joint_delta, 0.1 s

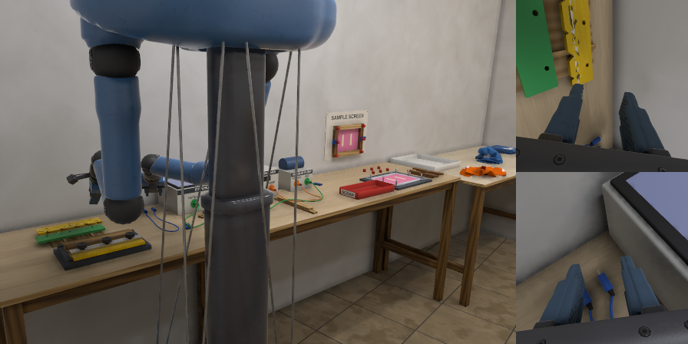R joints -23 17 76 -37 -62 -124, 653 -105 888, 66 -30 -69, -41 -91 0, 42. L joints -9 -5 112 -7 -61 -93, 560 161 940, 73 -1 -69, 67 -22 71, 42. Torso joints 737. Base. Camera -936 561 1371, 77 -59 -23, -60 -80 1

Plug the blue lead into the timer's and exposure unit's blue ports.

R500500501500500500500 L489505488489508445500 B500500500
